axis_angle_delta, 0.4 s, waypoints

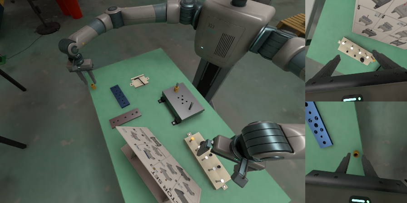R 690 -509 65, 0 0 -100, 76 -65 0, 44. L 617 309 182, 0 0 -100, 32 -95 0, 128. Base. Camera 843 190 741, -39 -37 -84, -67 74 -1

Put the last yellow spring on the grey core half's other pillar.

right position: 0.0 0.1 -3.4
left position: 0.0 0.1 0.1
base: 0.0 0.0 0.0
